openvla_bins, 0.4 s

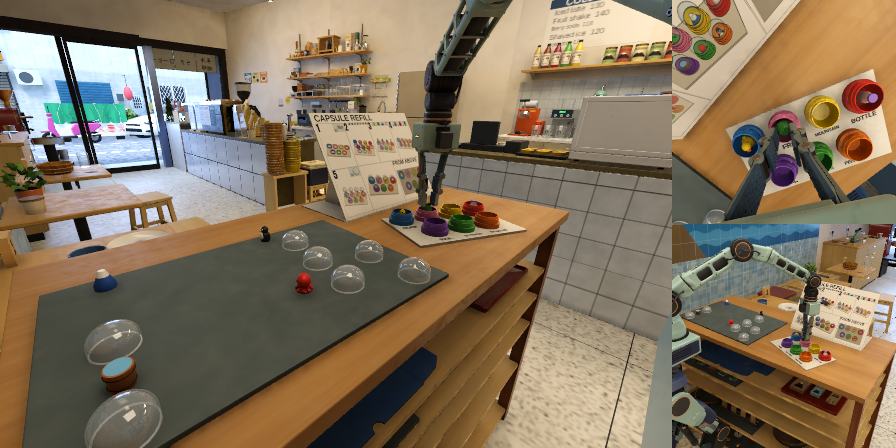R 237 -68 782, 0 94 35, 98 -7 20, 20. Base. Camera 272, 1 -94 -35

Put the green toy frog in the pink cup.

128 133 130 128 128 128 62 128 128 128
